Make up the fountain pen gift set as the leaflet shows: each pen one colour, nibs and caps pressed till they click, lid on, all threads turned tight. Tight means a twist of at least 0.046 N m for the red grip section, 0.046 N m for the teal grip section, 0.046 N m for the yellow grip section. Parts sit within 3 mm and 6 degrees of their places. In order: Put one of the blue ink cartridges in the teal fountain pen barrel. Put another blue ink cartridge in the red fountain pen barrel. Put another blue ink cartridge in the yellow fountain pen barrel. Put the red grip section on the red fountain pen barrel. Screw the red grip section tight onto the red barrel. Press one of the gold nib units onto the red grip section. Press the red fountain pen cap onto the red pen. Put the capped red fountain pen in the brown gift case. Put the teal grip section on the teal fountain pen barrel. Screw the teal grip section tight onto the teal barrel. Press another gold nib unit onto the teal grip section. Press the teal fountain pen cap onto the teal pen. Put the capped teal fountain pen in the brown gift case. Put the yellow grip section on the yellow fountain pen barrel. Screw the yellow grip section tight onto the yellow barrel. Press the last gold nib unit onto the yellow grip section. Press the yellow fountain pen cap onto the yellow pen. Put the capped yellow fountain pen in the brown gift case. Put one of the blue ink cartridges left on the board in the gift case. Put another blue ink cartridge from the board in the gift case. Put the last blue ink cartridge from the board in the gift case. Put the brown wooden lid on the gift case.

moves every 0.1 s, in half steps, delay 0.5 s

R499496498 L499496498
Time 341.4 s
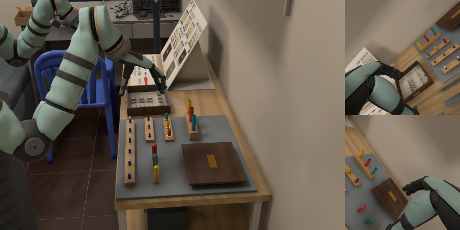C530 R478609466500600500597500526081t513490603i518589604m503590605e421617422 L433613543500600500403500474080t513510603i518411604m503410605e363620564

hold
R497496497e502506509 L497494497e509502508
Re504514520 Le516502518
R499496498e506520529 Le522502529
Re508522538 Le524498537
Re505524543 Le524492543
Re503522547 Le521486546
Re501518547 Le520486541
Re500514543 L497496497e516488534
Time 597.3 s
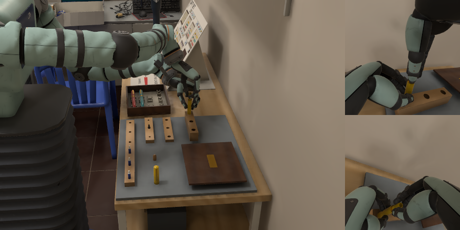C530 R510643531499600499589500455004t512531604i520548606m505546604e466586469 L510654532507557418400500491009t513472604i520450606m506451606e413643584

R499496498503392500500
R500496497501396502500 Lt500501500
R502496499501396502500
R501496502503396503500
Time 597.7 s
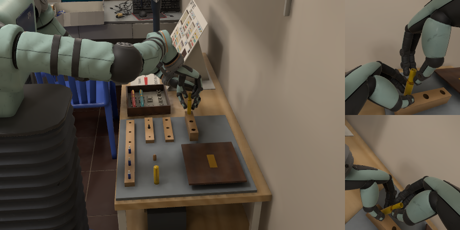C530 R510643530499600498593501537012t512527604i520552606m505550605e468587450 L510654532507557418400500491015t512475604i520446606m506447606e413642584

R498496501503404503500
R498496501503412500500m500501500
R497496500502428499500 Lm499500499
R494496500500462500500
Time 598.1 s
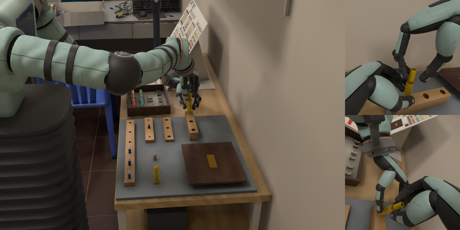C530 R511644530501600497536502593016t513525604i520554606m505553605e467591447 L510654532507557419400500491017t512475604i520446606m506445606e413643584

hold
hold
hold
hold
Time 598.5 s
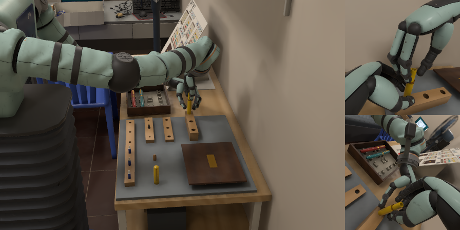C530 R511643530500600501467500594016t513525604i520554606m505553605e465592466 L510654532507558419400500491017t512475604i520446606m506445606e413643584

R496496498499502498500t500501500i500497500m500498500 Lt500499500i500504499m500501500
R496496498499504498500t500504500i500494500m500495500 Lt500496500i500507499m500504500
R496498498500506500500
R496498498500514500500t500504501i500495500m500495500 Lt500496500i500505500m500504500
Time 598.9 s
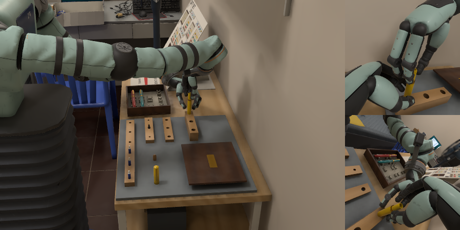C530 R511643530500600500458500591017t513525604i520554606m505554605e465591469 L510654532507557418400500491017t512475604i520446606m505445605e413643584

R497496497500550500500t500504500 Lt500496500i499499500m500504500
R497496497502584499500t500500499i500498499m500499500 Lt500501500m500504500
R495498494502598499500t501504498i500496498m500499499e511484409 Lm500504500
R495496497502602499500t501507497i499495498m500497498e510460438 Lt500498500i500503500m501500500
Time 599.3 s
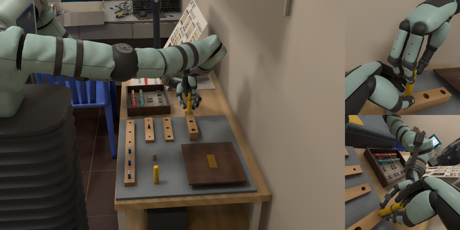C530 R511643531501600500460501591012t513527604i520551606m505551605e465591467 L510654532507557418400500491012t513474604i521450605m505447605e413643584

R494496500503602500500t502510497i499495498m500496498 Lt501493498i500505499m500501499
R494496502503602500500e503488497 Lt501489497i499506498m500503498
R496496501502604499500i499495498 Lt501489496i499506497m499505497
R498496501502608499500t503507498i499494498 Li499506498
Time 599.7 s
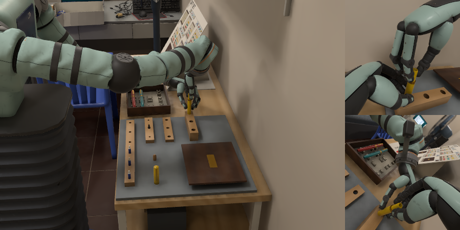C530 R511644530501600498504502600006t512529604i520548606m505548605e467591449 L510654532507557418400500491009t513472605i520449605m505451605e413643584

R498496501502612499500m500497499 Lt502490497m500505498
R498496501499614498500
R498496501497614500500
R497496500497614500500e474488614
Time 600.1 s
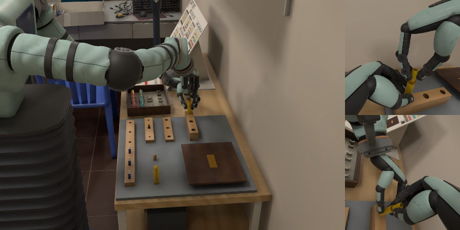C530 R510644530499600499574501567002t511532603i520547605m505546604e468587447 L510654532507557418400500491007t512471604i520451605m505451605e413643584

R497494500496590498500
R496494498497546497500t504508498i498494498
hold
Rt504506498
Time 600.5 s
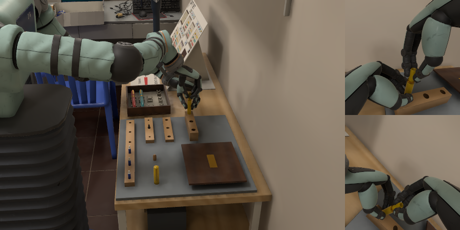C530 R511643531499600501599501488001t511532603i521546605m505545604e467587464 L510654532507558419400500491006t512470604i521451605m505451605e413643584

Rt504504499i498495499m500499500
R497496500498498501500t502502499i499497499 Lt500495499i499504499m500503499
R497496500500492500500t500501500i500499500m500500499 Lt500499500i500501500m500501500
R497496497500468500500t499500500i500501500m500501500 Lt500501500i500499500m500499500
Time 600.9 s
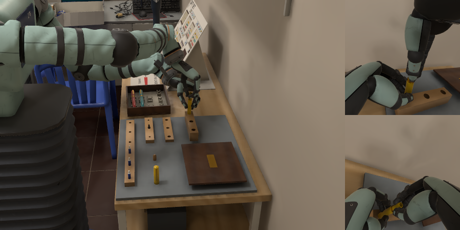C530 R510643531500600500580500440001t511532603i521546605m505544604e463585476 L510654532507557418400500491006t513470604i521450606m506451605e413642584

R499498496501428502500t500499500i500502500m500502500 Lt500501500i500498500m500498500
R498498494501400502500t500498499i500502499m500503500 Lt500502500i500498500m500497500
R498496494500388500500t500498500i500502499m500503500e519504402 Lt500503500i500497500m500497500
R497498497500386500500t500496500i500504499m500505500 Lt500503500i500497500m500496500
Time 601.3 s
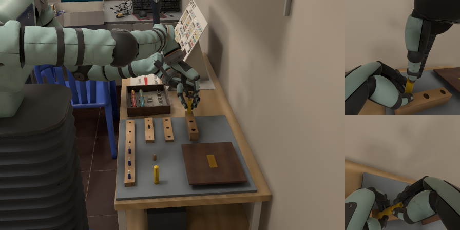C530 R510643531500600500581500441002t512531604i520547606m505544604e464585476 L510654532507557418400500491007t513471604i521450606m506451605e413642584

R496498498501388502500t500497500i500504500 Li500497500
R497496497501390502500t501498500m500504500
R500498497501392502500m500503501 Lt500501500i499499500
R502496499501396502500t501499501 Lt500501500
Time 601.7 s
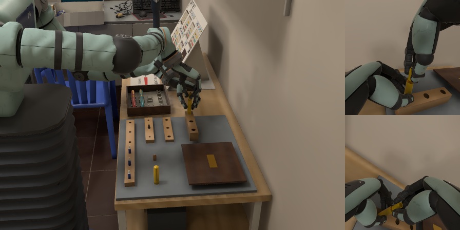C530 R510643531500600499600500496006t511529604i520549605m505547604e468585458 L510654532507557418400500491011t513472604i521448606m506449605e413643584

R502496499501396502500i500501500m500502501
R500496500503396503500 Lt500501500i500501499
R497496500503404503500
R498496501501412502500
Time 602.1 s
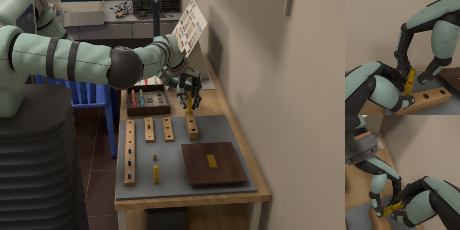C530 R510643530500600498568501573013t512526604i520553605m505551604e468587445 L510654532507557418400500491017t513475604i521445606m506446605e413643584

R496496501500432500500
R493498501500466500500
hold
R496496495
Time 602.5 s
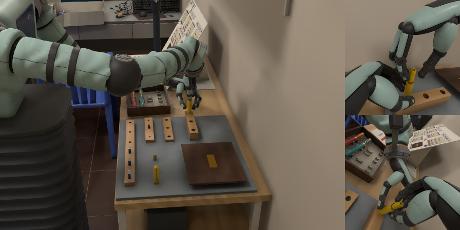C530 R511643530500600499496501600016t512525605i520554605m505553605e467593455 L510654532507558419400500491017t513476604i520445605m506445605e413643584

hold
hold
R496496498500502500500t501503500i500499500m500499500 Lt500498500i500501500m500502500
R496496498500504500500t501505500i500496500m500496500 Lt500496500i500504500m500505500
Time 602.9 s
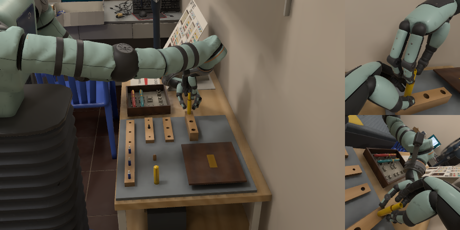C530 R511643531500600500457500590016t512525605i520554605m505554605e465591469 L510654532507557418400500491017t512476604i520446605m506445605e413643584

R496496498500508500500t500505500 Lt500496500
R496498498500516500500t500505500i500496500m500496500 Lt500496500i500504500m500505500
R497498497500548500500t500502500 Lt500496500i500504500m500505500
R496496495500584497500t500504499i499498500 Lt500499500i500504500m500505500
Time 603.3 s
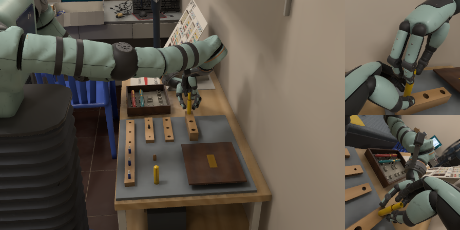C530 R511643530500600500458500591016t512525605i520554605m505554605e465591468 L510654532507557418400500491017t512476604i520446605m506445605e413643584

R495496494502600499500t501508497i499497499m500497499e512480406 Lt500498499i499500500m499501499
R495498497503602500500t501510496i499495498m500496498e510458441 Lt501494498i499501499m499502498
R494496500503600500500i499495498 Lt501489496i499503498m499504497
R494496502502598499500i499493498m500497499e503486500 Li499505498m500506497
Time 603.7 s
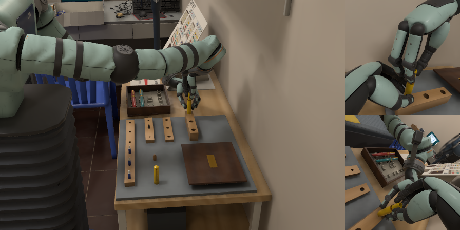C530 R511643531500600499469501595007t513531605i520550605m505549605e466593460 L510654532507557418400500491009t513472604i520450605m506450605e413643584

R497496503502600499500t503507498
R500496500502606499500t504507498i498493498
R500496500500610500500
R498496501499614498500 Lt502492498
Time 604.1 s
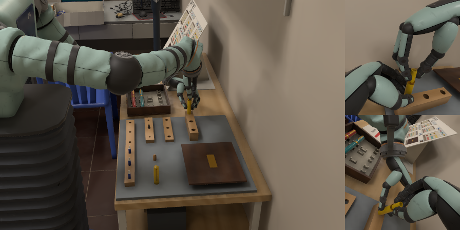C530 R511644530500600498543502590002t511534603i520550605m505547604e468585445 L510654532507558419400500491008t512471604i520450605m505451605e413643584

R497496500497614497500
R497496500496614498500e474488611
R497494500497596500500
R496494498499550498500t504509497
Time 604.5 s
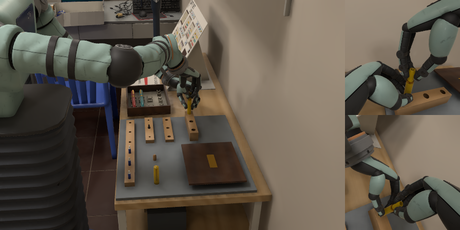C530 R510644530499600500594501534000t511534603i520549605m505545604e468585453 L510654532507557419400500491006t512470604i520450605m506451605e413643584

hold
R496496495498502501500
hold
hold
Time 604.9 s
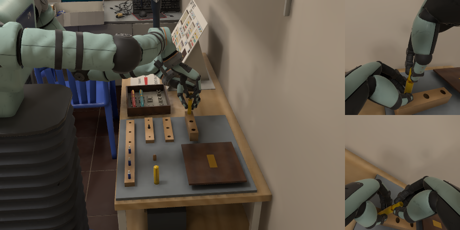C530 R511643531499600501587501451000t511533604i520548605m505545604e464584475 L510654532507557418400500491006t513470604i520450605m506451605e413643584

hold
hold
R500496497
hold
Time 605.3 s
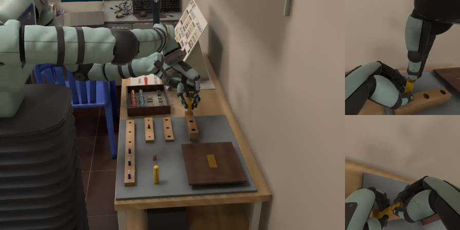C530 R510643531499600500580501440000t512534604i520549605m505545604e464584477 L510654532507557419400500491007t513470604i520450605m506451605e413643584

hold
R497496497500494500500t504507498 Lt500494498m499505498
R497496497500482500500t502503499i500498499 Lt500497499i500502499m500502499
R497496497500446500500t500499500i500501500m500501500 Lt500501500i500499500m500499500
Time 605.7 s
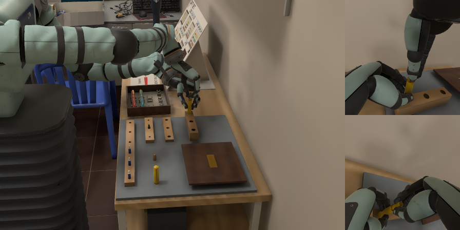C530 R510643531499600500580501440000t512534604i520549605m505545604e463584477 L510654532507557418400500491006t513470604i520450605m506451605e413643584

R497498497500408500500m500502500 Lt500501500
R499498496503390500500t500499500i500502500m500503501e522504400 Lt500502500i500498500m500498500
R498496494501386502500t500498500i500502500m500503501 Lt500502500i500498500m500498500
R496496495501386502500t500496500i500504500m500505501 Lt500503500i500497500m500497500
